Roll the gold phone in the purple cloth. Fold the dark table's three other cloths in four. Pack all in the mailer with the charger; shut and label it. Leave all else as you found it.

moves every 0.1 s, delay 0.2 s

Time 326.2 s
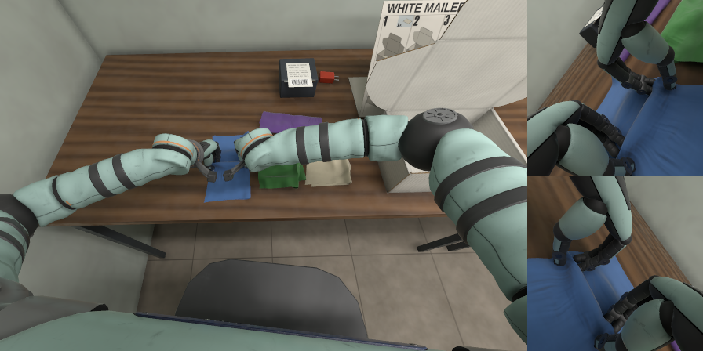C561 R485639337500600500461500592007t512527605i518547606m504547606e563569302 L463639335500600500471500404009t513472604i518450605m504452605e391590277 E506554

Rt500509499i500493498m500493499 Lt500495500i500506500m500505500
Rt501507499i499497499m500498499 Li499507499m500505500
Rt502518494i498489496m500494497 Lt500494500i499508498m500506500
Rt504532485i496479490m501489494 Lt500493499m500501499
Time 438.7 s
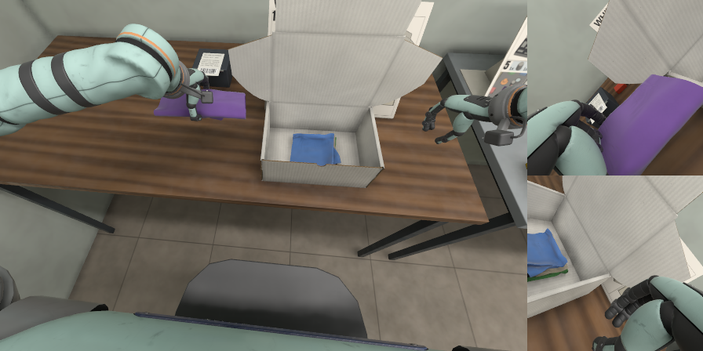C561 R589595327500600499471500596022t513522604i518557605m504557605e633536243 L464593345500600502489502401043t514495597i512416600m506463553e391556296 E506554

L501498498
L503497498
L506496499
L508496499
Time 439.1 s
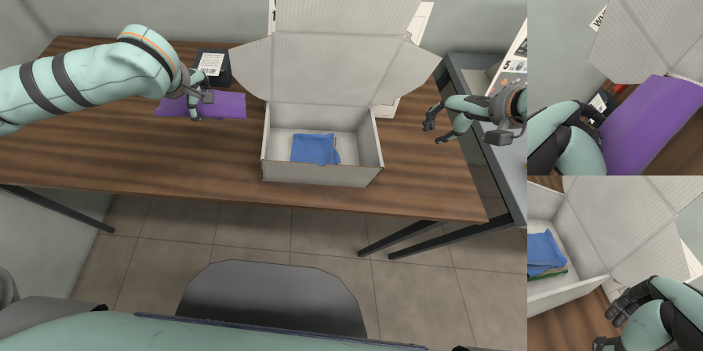C561 R589595327500600499471500596022t513522604i518557605m504557605e633536243 L465593345500600502489502401043t514495597i512416600m506463553e391556297 E506554

L511496498
L515495498
L517494497
L517494497500499500500
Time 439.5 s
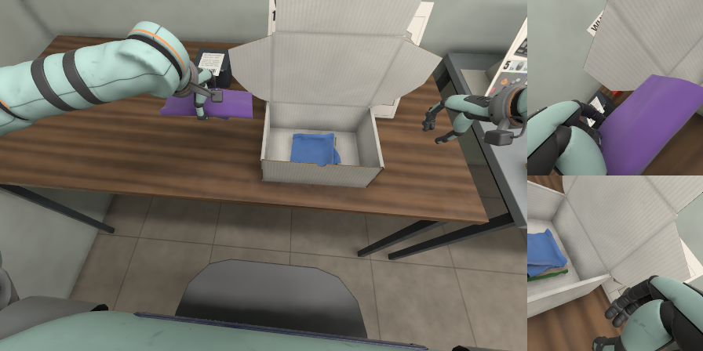C561 R589595327500600499471500596022t513522604i518557605m504557605e633536243 L470592344500600502489502401043t514495597i512416600m506463553e396556300 E506554

L517494498
L518494498
L518495497
L518495497
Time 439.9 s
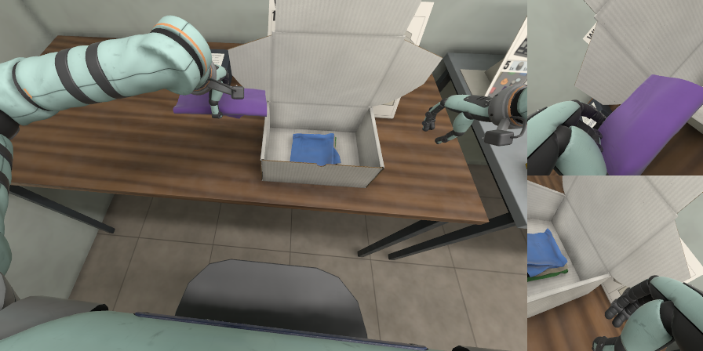C561 R589595327500600499471500596022t513522604i518557605m504557605e633536243 L478590344500600502490502401043t514495597i512416600m506463553e403555305 E506554

L518495497
L517496497
L517497497
L517497497500499499500
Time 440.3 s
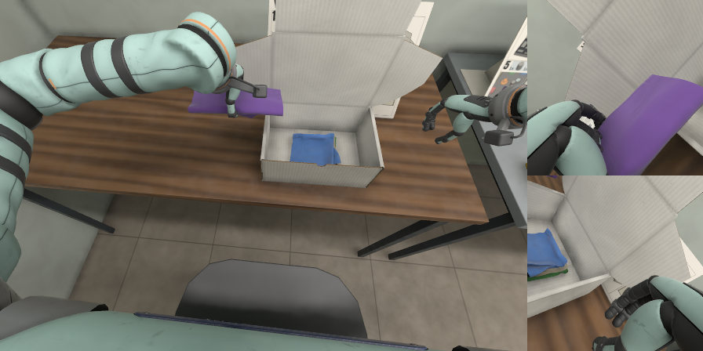C561 R589595327500600499471500596022t513522604i518557605m504557605e633536243 L486589343500600502490502401043t514495597i512416600m506463553e410554309 E506554

L518497497
L518498497
L518498496
L518498496
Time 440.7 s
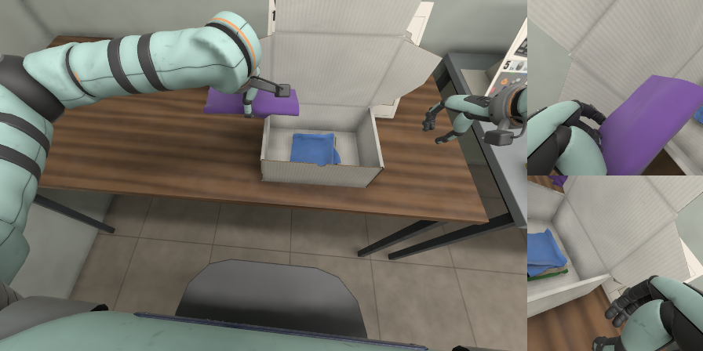C561 R589595327500600499471500596022t513522604i518557605m504557605e633536243 L495589342500600501491501400043t514495597i512416600m506463553e418554312 E506554

L519498496
L519499496
L519498496
L519498496
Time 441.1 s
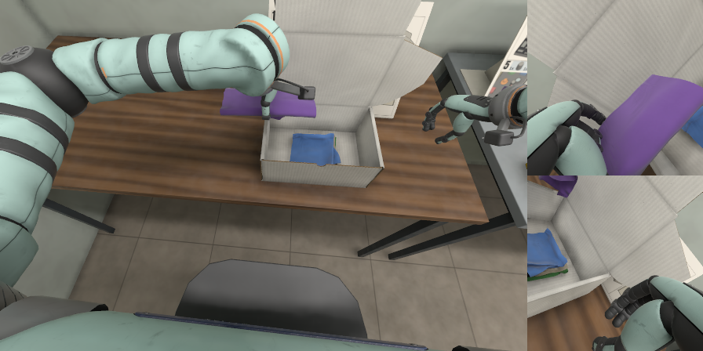C561 R589596327500600499471500596022t513522604i518557605m504557605e633536243 L504589341500600501491501400043t514495597i512416600m506463553e427553315 E506554

L519498495
L519499495
L519499496
L518498496
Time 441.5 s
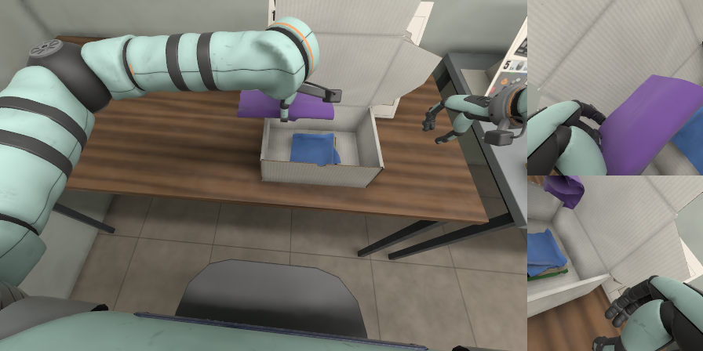C561 R589596327500600499471500596022t513522604i518557605m504557605e633536243 L512589340500600501491501400043t514495597i512416600m506463553e435552316 E506554

L517499496
L517499496
L516499496
L514499495
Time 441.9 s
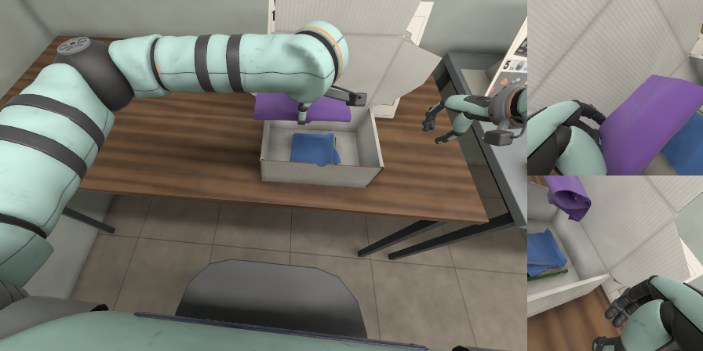C561 R589596327500600499471500596022t513522604i518557605m504557605e633536243 L521590339500600501491501400043t514495597i512416600m506463553e444552316 E506554

L513500495e515505498
L512500496
L511503496
L510506496
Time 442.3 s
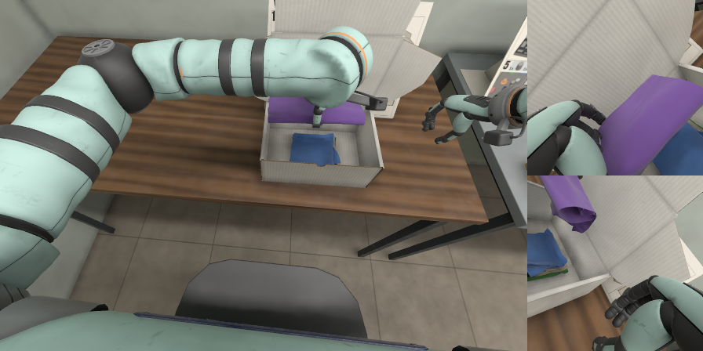C561 R588596327500600500471500596022t513522604i518557605m504557605e633536243 L527591337500600501491501400043t514495597i512416600m506463553e450553316 E506554

L510511496
L509515496
L507517497
L504517497
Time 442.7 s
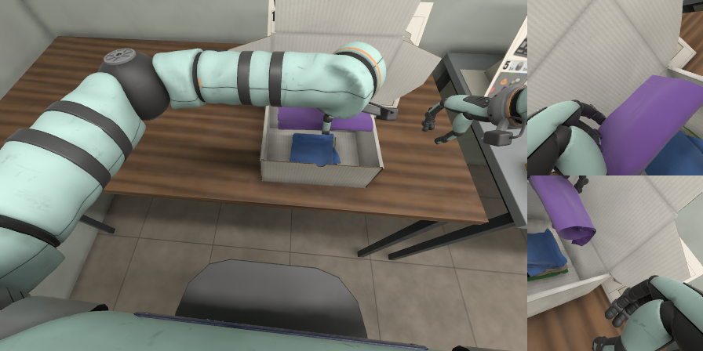C561 R588596327500600499471500596022t513522604i518557605m504557605e633536243 L532596336500600501491501400043t514495597i512416600m506463553e455556315 E506554

L502517497
L500516499
L499515500
L498514499
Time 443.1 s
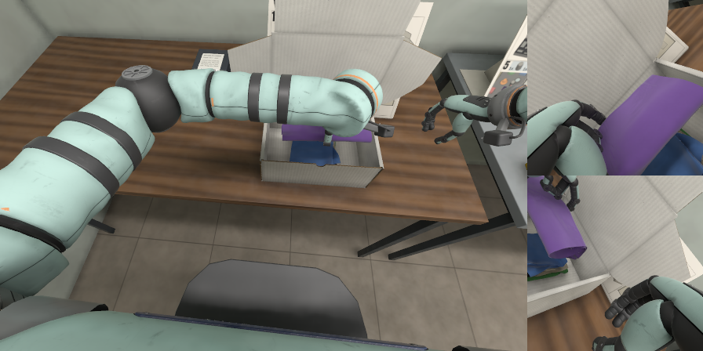C561 R588596327500600500471500596022t513522604i518557605m504557605e633536243 L534605336500600501491501400043t514495597i512416600m506463553e456561314 E506554

L499511498
L499508499
L499505499
L499502499
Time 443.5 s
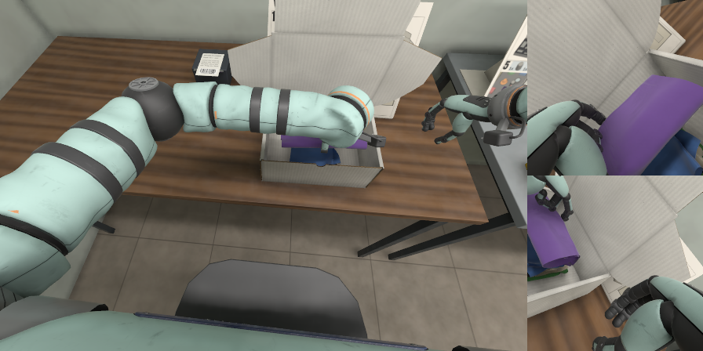C561 R588596327500600499471500596022t513522604i518557605m504557605e633536243 L534611336500600501491501400043t514495597i512416600m506463553e456565313 E506554

hold
hold
hold
hold
L498498499
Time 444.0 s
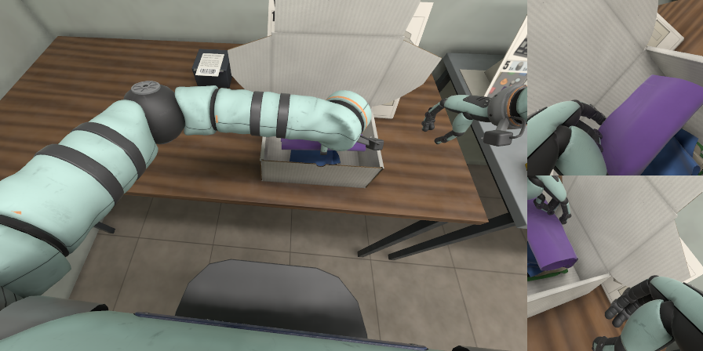C561 R588596327500600499471500596022t513522604i518557605m504557605e633536243 L534612336500600501491501400043t514495597i512416600m506463553e456566312 E506554

L497498499
hold
hold
hold
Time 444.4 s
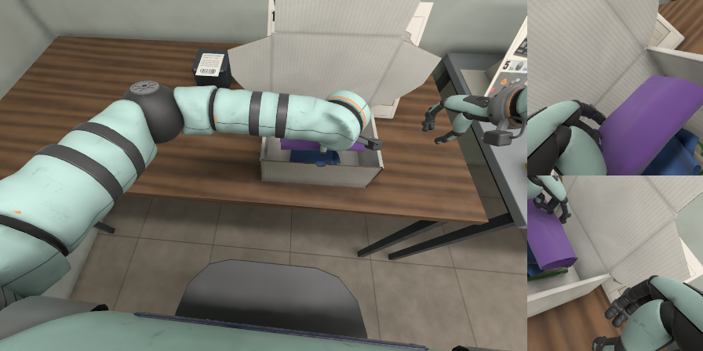C561 R588596327500600499471500596022t513522604i518557605m504557605e633536243 L534612336500600501491501400043t514495597i512416600m506463553e456566313 E506554

hold
L499499499
L499501499
L499504499
L499507499
L500508500
L500508501
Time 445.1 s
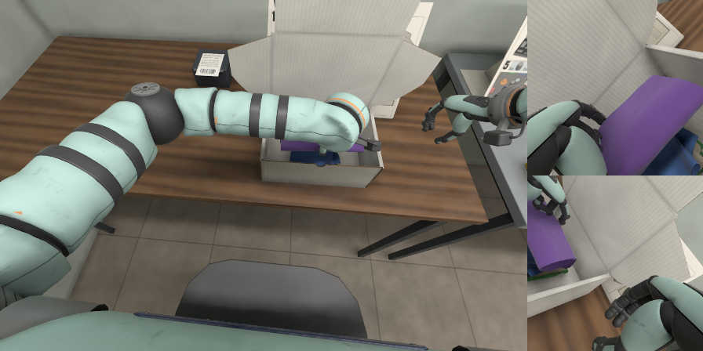C561 R588596327500600499471500596022t513522604i518557605m504557605e633536243 L534615336500600501491501400043t514495597i512416600m506463553e456567312 E506554

L499507502501500501500
L499507503
L500507505
L500507507
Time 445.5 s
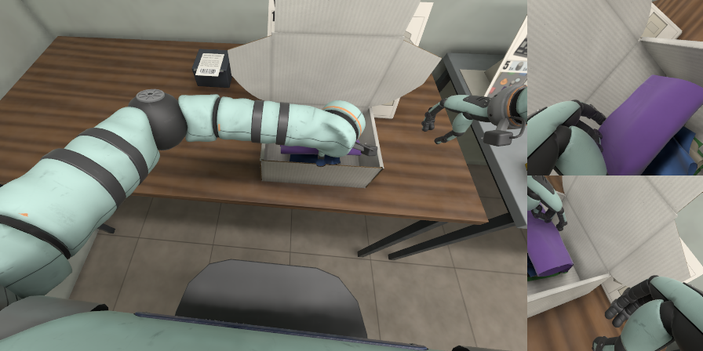C561 R588596327500600499471500596022t513522604i518557605m504557605e633536243 L534619337499600502491502400043t514495597i512416600m506463553e457569311 E506554

L499507506
L499506506500500499500
L499506506
L499506506
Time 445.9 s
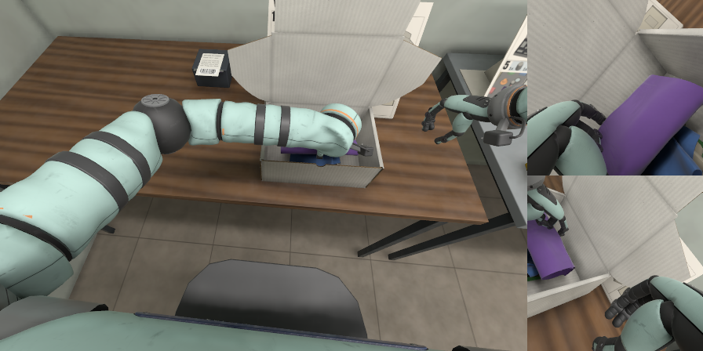C561 R588596327500600499471500596022t513522604i518557605m504557605e633536243 L534623340499600502491502400043t514495597i512416600m506463553e457571311 E506554

L500505506
L500505506
L500506506
L500507506
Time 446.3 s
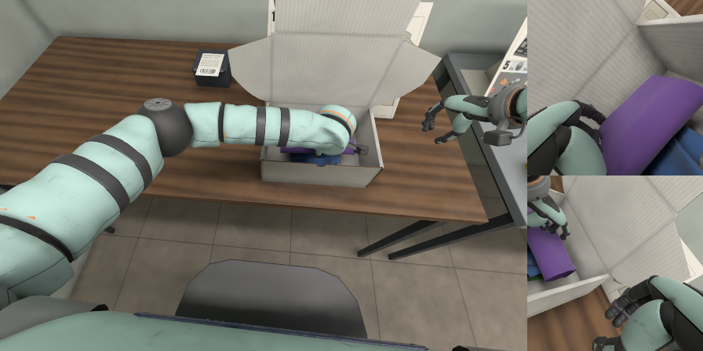C561 R588596327500600500471500596022t513522604i518557605m504557605e633536243 L534627344500600502491502400043t514495597i512416600m506463553e458572310 E506554

L499507506
L499506506
L499506505
L499505505
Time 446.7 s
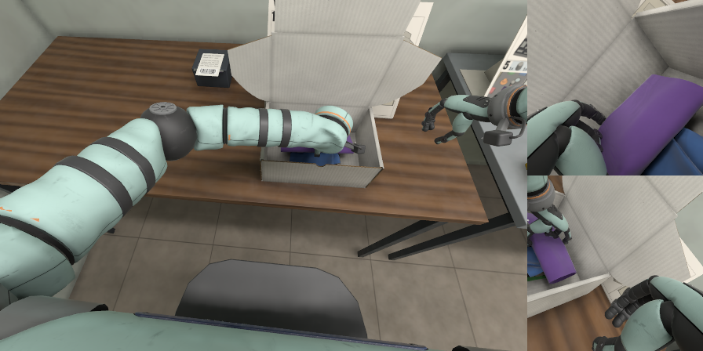C561 R588596327500600499471500596022t513522604i518557605m504557605e633536243 L535630346500600502491502400043t514495597i512416600m506463553e460573309 E506554

L500503503
L500501501
hold
hold
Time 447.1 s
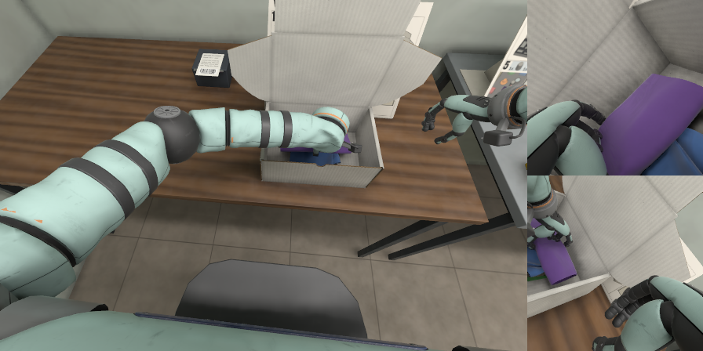C561 R588596327500600499471500596022t513522604i518557605m504557605e633536243 L535633348500600502491502400043t514495597i512416600m506463553e461574308 E506554

hold
hold
L499498499
L499500499
L499501499
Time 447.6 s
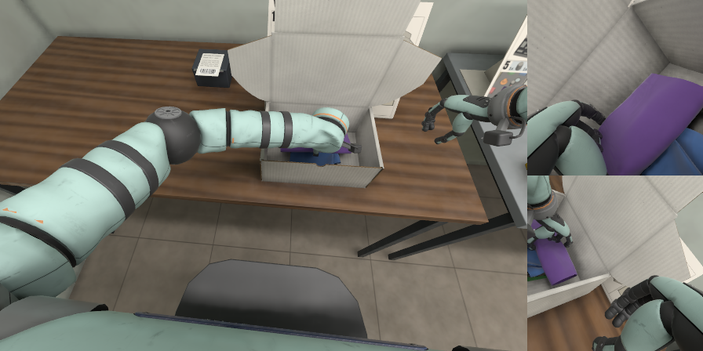C561 R588596327500600499471500596022t513522604i518557605m504557605e633536243 L535633349500600502491502400043t514495597i512416600m506463553e461574308 E506554

L498501499
L498501500
L499501500
L499501499
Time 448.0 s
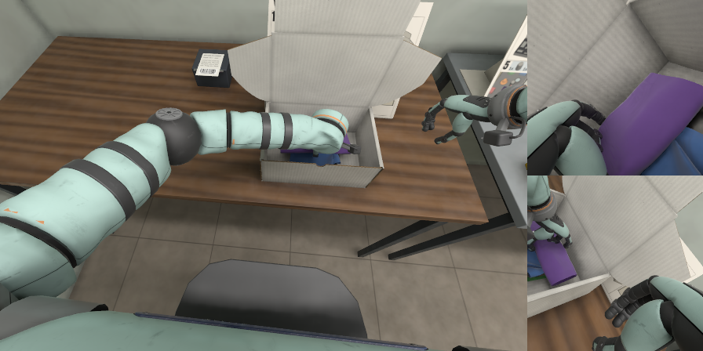C561 R588596327500600499471500596022t513522604i518557605m504557605e633536243 L535635349500600502491502400043t514495597i512416600m506463553e461575308 E506554

L499501499
L499501499
L498502498
hold
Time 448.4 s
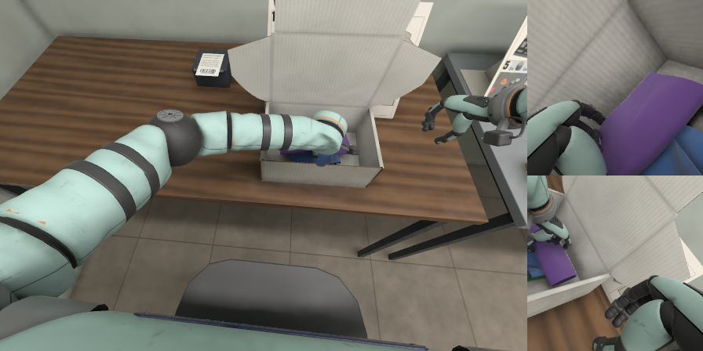C561 R588596327500600500471500596022t513522604i518557605m504557605e633536243 L535636349500600502491502400043t514495597i512416600m506463553e461576308 E506554

L499500499
hold
hold
hold
